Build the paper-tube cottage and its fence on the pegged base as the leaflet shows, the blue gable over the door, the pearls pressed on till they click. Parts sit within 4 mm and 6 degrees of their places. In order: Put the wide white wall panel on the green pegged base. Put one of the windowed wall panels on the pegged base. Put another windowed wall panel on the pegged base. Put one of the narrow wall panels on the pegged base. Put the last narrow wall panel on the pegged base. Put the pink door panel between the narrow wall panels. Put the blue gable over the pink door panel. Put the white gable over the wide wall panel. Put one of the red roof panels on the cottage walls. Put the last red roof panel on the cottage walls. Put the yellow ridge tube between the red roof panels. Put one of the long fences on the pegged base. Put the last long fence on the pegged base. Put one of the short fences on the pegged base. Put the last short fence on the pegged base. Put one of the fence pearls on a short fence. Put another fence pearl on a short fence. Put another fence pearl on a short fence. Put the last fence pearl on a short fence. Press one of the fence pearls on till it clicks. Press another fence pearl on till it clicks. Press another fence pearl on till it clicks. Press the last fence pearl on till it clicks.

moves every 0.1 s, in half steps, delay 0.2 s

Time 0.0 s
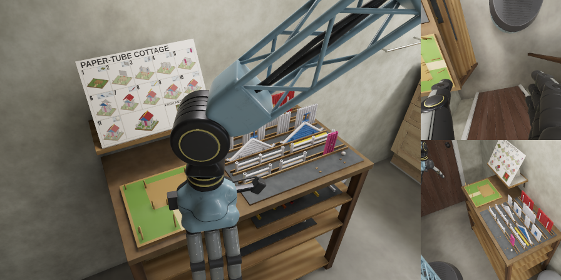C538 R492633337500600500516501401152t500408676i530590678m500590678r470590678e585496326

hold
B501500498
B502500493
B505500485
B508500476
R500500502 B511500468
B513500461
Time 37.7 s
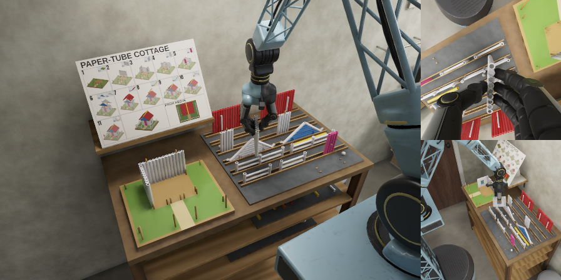C538 R530662474499600501400499506006t500483676i530512678m500513678r470513678e555506402

R396520458500474502500
R393522462500476502500
R393524464500476502500e444524494
R391524464500476500500e440526494
R393524464500476500500e444528496
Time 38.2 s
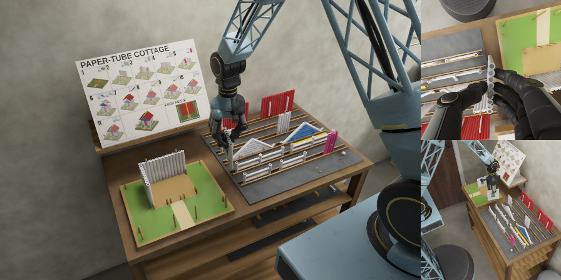C538 R503666463499600500402499482006t500483676i530512678m500513678r470513678e545509400

R395524466500478502500e448530498
R403524469500480502500e450530498
R419526475500482502500
R449532482500488500500
R478530493
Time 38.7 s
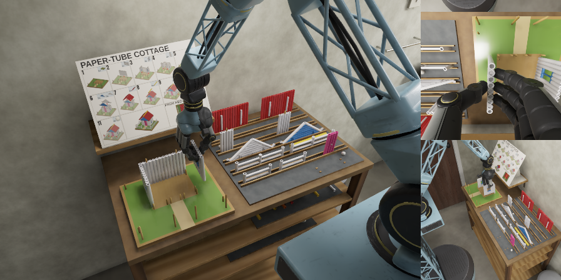C538 R477673455499600500407499463006t500483676i530512678m500513678r470513678e530516399

R496518498
R500504500500500502500
R502498500
hold
hold
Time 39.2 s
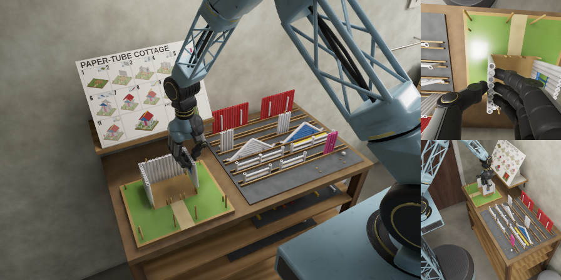C538 R472678453499600500408499460006t500483676i530512678m500513678r470513678e525521400

hold
R498500504500500502500
R496502508
R496504512500502504500
R494504510498502504500
R496504508
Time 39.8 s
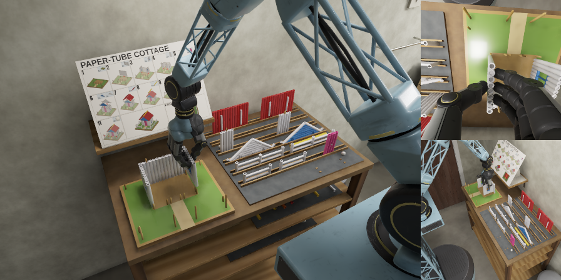C538 R472678454498600500408498460006t500483676i530512678m500513678r470513678e526521401

R496508504
R500512502
R500512500
R502510500
R500510500
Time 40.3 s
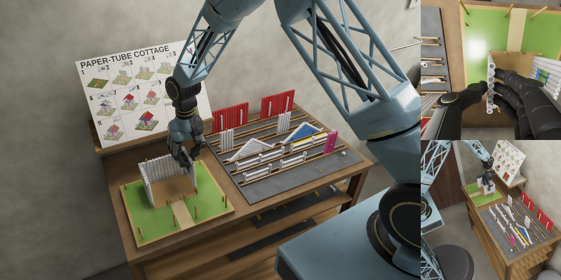C538 R471680456497600499408496461006t500483676i530512678m500513678r470513678e526523403

R500512500
R500512500
R500512500
R500512500
R500512500
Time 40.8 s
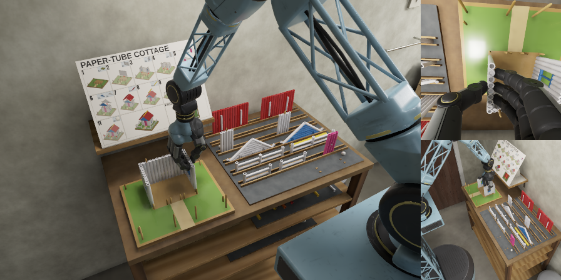C538 R471683456496600499408496461006t500483676i530512678m500513678r470513678e525524404

R502512500
R502512500
R502510500
Rt500513495m500492497r500494498
R500500500
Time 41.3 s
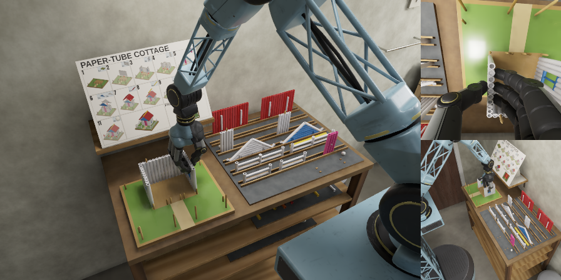C538 R471686456497600499408496461006t500483676i530512678m500513678r470513678e524526406

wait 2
Rt500508497i500495498m500495498r500496499
Rt500501500i500499500m500499500r500499500
Rt500499500i500501500m500501500r500501500
hold
Rt500499500i500501500m500501500r500501500
Ri500501500m500501500r500501500
Rt500496500i500504500m500504500r500504500
Rt500491499i500509499m500508499r500508499
Rt500492499
R500500500t500496500r500505500
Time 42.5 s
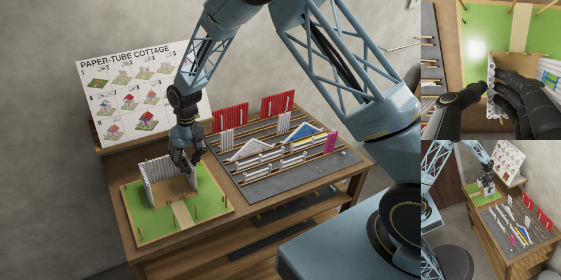C538 R471686456496600499408496461012t500481676i530515679m500515679r470516679e524527406

Rm500503500
hold
R500490500
R502466502
R506446508500494500500
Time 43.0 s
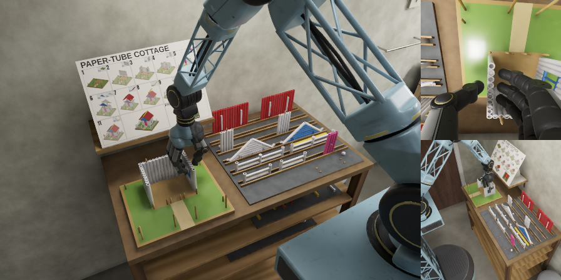C538 R471686456496600499408496461026t500474676i530523678m500523678r470523678e524527406

R515448515500484500500
R521462527500474500500
R527472535500466500500
R531474541500462500500
R533474541502462500500
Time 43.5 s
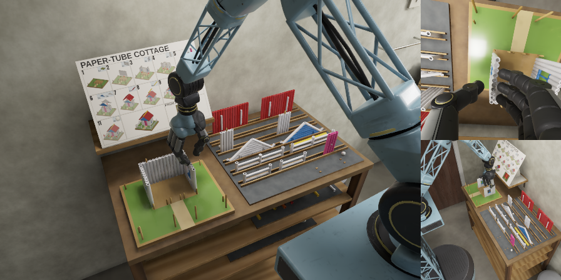C538 R473676458497600499412497452026t500474676i530523678m500523678r470523678e530521405

R532474543502462500500
R531474541500460500500e535494517
R534474543500460498500e535496519
R533474541502460500500e537496519
R533474541502460500500
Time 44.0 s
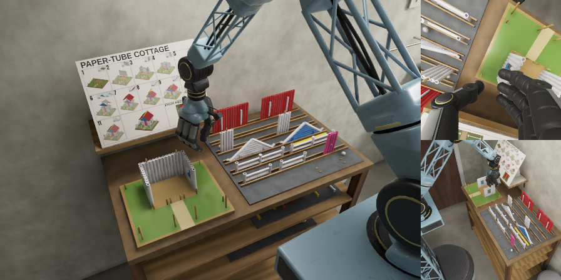C538 R482670469497600499434497425026t500474676i530523678m500523678r470523678e540519410

R533474541502460500500
R534476543500462498500
R532474543500462500500
R533476541502460500500
R533476541502460500500
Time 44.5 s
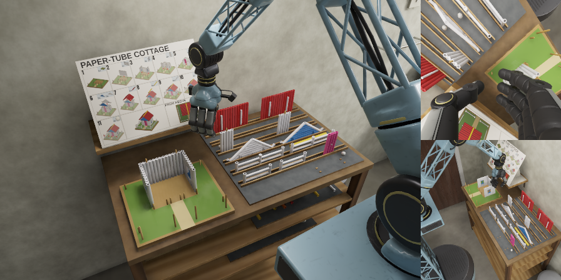C538 R490663479498600499464499407026t500474676i530523678m500523678r470523678e550519415

R531480539502460500500
R531490541502460500500
R531500541502460500500
R531508539500462498500
R529516537500462498500
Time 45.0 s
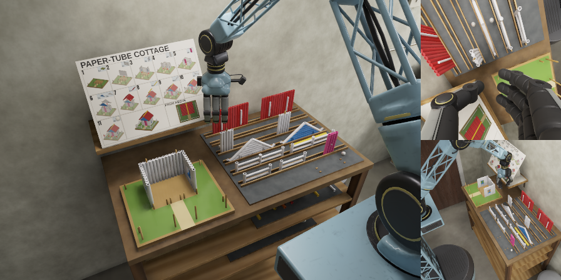C538 R499658490499600500499500400026t500474676i530523678m500523678r470523678e559519420

R529526537502462500500
R527540533502464500500
R523560525502472500500
R513572518502482500500e497540532
R506570508e489536526
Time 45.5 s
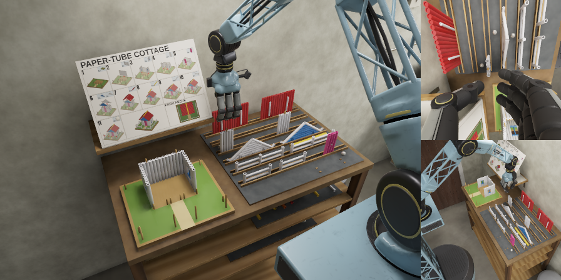C538 R506663499500600500532500405026t500474676i530523678m500523678r470523678e566526428

R502552502500498500500e489526516
R500526498
hold
hold
R502500500
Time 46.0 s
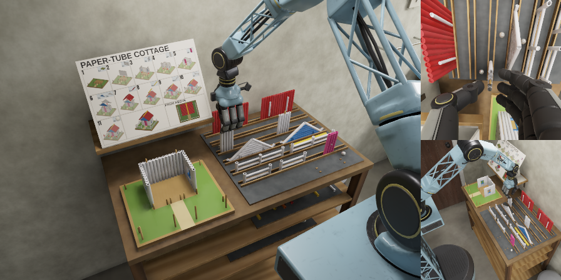C538 R508678502500600500540500408026t500474676i530523678m500523678r470523678e565534434

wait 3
R500500500
hold
hold
R498524502
R496546504
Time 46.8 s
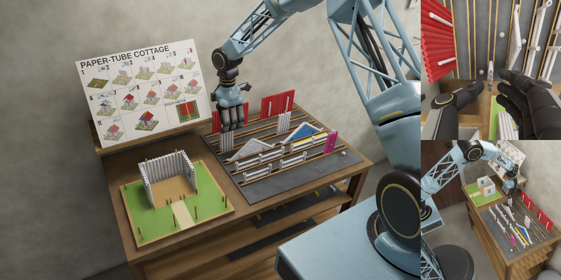C538 R508678502500600501540501408026t500474676i530523678m500523678r470523678e565534434

R496558502500498498500
R498546500
R500526498500500500500
hold
hold
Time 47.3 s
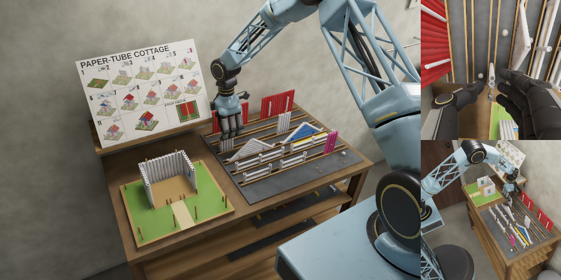C538 R508688502501600500541500409026t500474676i530523678m500523678r470523678e562540438

R500500500
hold
hold
Rt500504500i500497500m500497500r500496500
Rt500505500i500495500m500496500r500495500
Rt500505500m500496500r500495500
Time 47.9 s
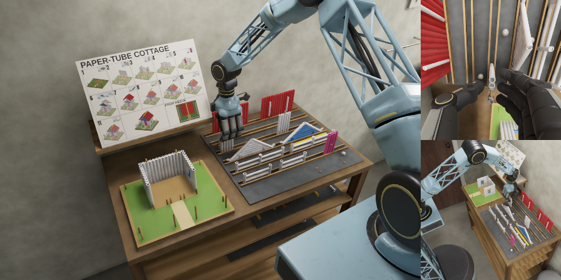C538 R508689502500600500540500409026t500474676i530523678m500523678r470523678e562541438

Rt500505500i500495500m500496500r500495500
Rt500505500i500495500m500496500r500495500
Rt500505500i500495500m500496500r500495500
Rt500505500i500495500m500496500r500494500
Rt500505500i500495500m500496500r500494500
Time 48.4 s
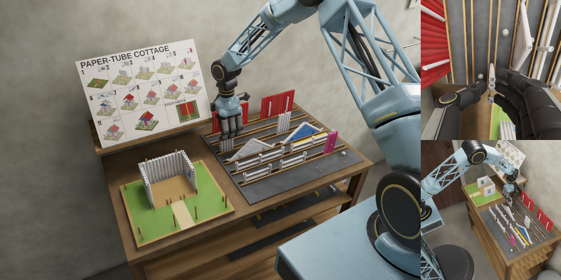C538 R508689502500600500540500409013t500481676i530516678m500517678r470516678e562541438

Rt500500499i500499500m500496500r500499500
Rt500503499i500499500m500499500r500498499
Rt500509496i500496498m500498498r500495497
Rt500514494i500494497m500496498r500493497
R500486500t500515494i500493497m500494498r500493497
R500462500m500494498
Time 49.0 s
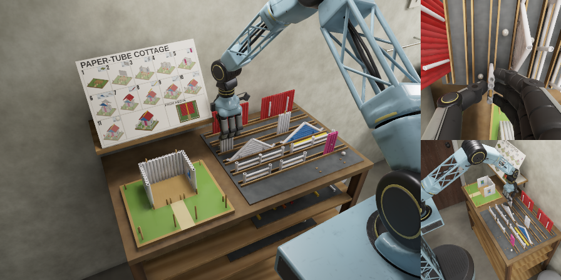C538 R508689502500600500540500409008t500483676i530513678m500515678r470512678e562541438

R500440498r500493497
R502430496
R505432484t500513495
R509438468
R514452439
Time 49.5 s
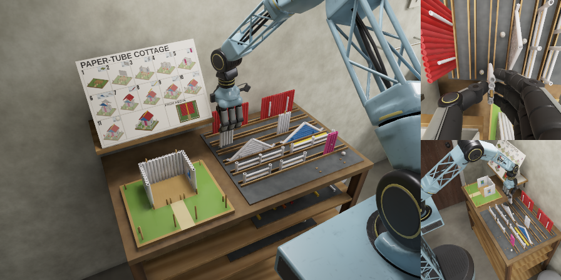C538 R508679502500600500540500409007t500485676i530513678m500514678r470512678e564535435

R517472415
R522492397
R524502393e502448448
R518504391
R506504390
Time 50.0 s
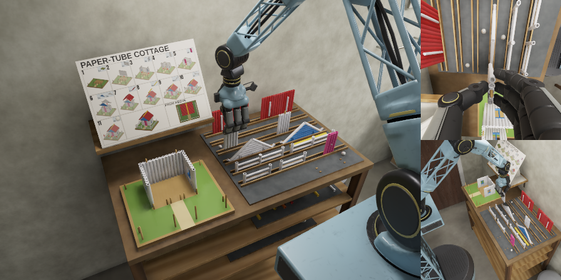C538 R511669486500600501540501409007t500485676i530513678m500514678r470512678e568520424

R488506392
R468506399
R445506410
R425506423
R412506437
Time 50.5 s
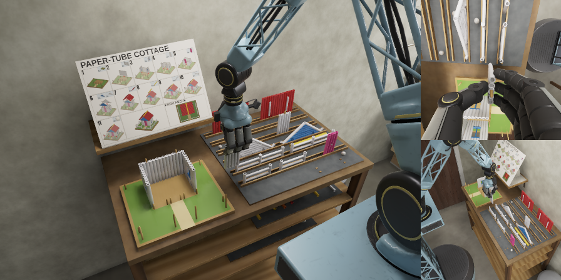C538 R509670456500600501540501409007t500485676i530513678m500514678r470512678e565510411

R404504449
R400504454e435514486
R400504456e435516486
R398504458500500502500e435518486
R398504458
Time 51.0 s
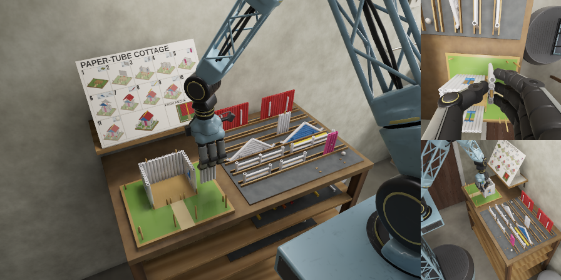C538 R486672441500600500540500408007t500485676i530513678m500514678r470512678e550512407

R398506458
R398504458
R403504459
R413504461
R433512470
